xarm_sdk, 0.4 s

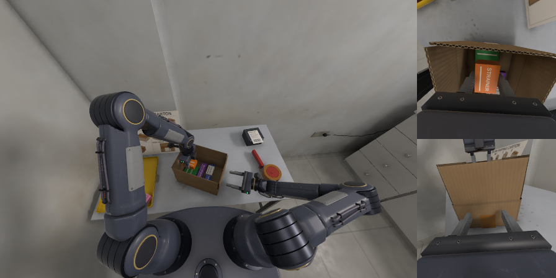R 354 -142 90, 36 91 -21, 93 -36 0, 69. L 435 88 150, 0 0 -100, 93 -36 0, 48. Base. Camera 48 -4 867, 61 -2 -79, -4 -100 0
right.set_servo_cartesian([354.0, -141.6, 89.8, -179.0, -77.9, 67.7])
right.set_gripper_position(532)
left.set_servo_cartesian([435.4, 88.2, 149.7, -179.8, 0.1, 68.7])
left.set_gripper_position(374)
base.move(0.0, 0.0, 0.0)

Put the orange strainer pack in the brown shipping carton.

right.set_servo_cartesian([353.9, -141.6, 89.8, -179.2, -77.9, 67.8])
left.set_servo_cartesian([435.4, 88.8, 72.0, -180.1, 0.1, 68.7])
left.set_gripper_position(339)
base.move(-0.1, 0.1, 0.0)
